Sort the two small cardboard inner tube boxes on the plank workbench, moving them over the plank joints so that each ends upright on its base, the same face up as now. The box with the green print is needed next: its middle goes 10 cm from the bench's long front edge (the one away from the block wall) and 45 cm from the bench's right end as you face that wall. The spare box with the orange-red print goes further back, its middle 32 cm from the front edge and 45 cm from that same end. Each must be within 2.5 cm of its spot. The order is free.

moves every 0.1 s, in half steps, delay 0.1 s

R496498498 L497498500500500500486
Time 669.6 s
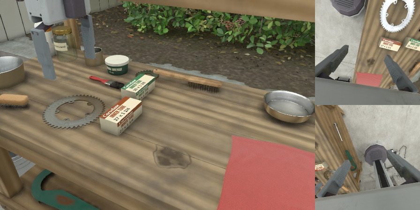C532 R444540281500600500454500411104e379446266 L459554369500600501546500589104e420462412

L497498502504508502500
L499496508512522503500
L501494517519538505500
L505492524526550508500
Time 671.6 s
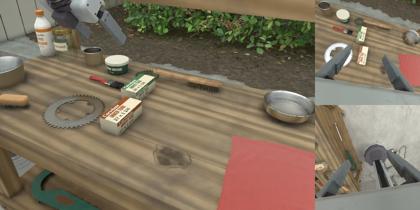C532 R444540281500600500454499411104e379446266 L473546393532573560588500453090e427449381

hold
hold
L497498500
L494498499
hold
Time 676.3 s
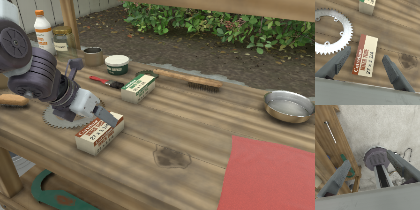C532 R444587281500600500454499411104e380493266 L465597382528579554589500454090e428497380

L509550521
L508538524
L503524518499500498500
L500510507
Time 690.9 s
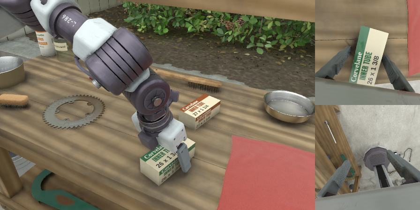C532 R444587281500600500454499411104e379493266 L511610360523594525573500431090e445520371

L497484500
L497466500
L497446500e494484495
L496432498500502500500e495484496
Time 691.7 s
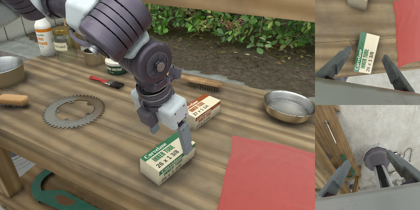C532 R444587281500600500454499411104e379493266 L511596360523595522571500429090e442515372

L492456499490514510500e506508488
L490472497493510508500
L493484498495506504500
hold
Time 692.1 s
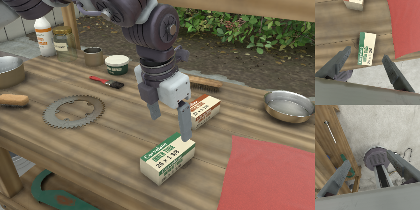C532 R444588281499600500454499411104e379493266 L510586359517598513563499422090e442514372

L496498501
hold
hold
hold
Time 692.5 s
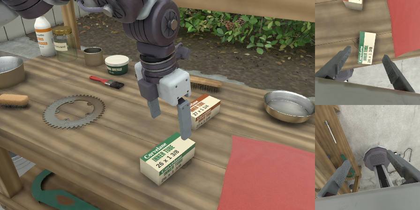C532 R444587281500600500454499411104e379493266 L510585359517598512562499422090e442514371

hold
hold
hold
hold
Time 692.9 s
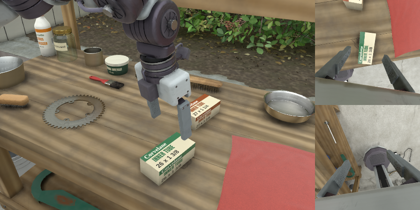C532 R444587281500600500454499411104e379493266 L510585359516598512562499422090e442514371

hold
hold
hold
hold
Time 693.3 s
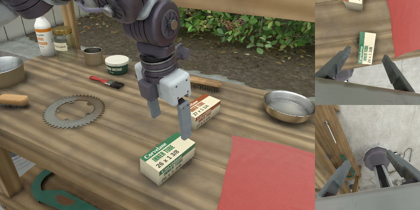C532 R444587281500600500454499411104e379493266 L510585359516598512562499422090e442514371

done
